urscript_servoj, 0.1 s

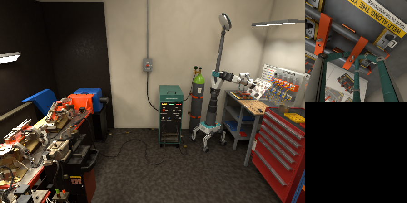R joints 69 25 -62 89 -124 104 170, 593 -66 911, 18 -9 -98, 47 88 0, 15, tips 0 -27 198, 4 6 197, -5 6 198. Torso joints 362. Base. Camera -2081 -1892 1830, 43 83 -36, 89 -46 0
servoj([1.2019, 0.4443, -1.0817, 1.5511, -2.1670, 1.8206, 2.9676])
rq_move(233)
set_thumb([0.000, -0.027, 0.198])
set_index([0.004, 0.006, 0.197])
set_middle([-0.005, 0.006, 0.198])
set_torso([0.362])
set_base([0.000, 0.000, 0.0000])

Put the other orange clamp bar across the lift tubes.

servoj([1.1996, 0.4456, -1.0824, 1.5502, -2.1676, 1.8183, 2.9665])
rq_move(231)
set_index([0.005, 0.006, 0.197])
set_middle([-0.005, 0.006, 0.197])
set_base([0.000, 0.000, -0.0001])
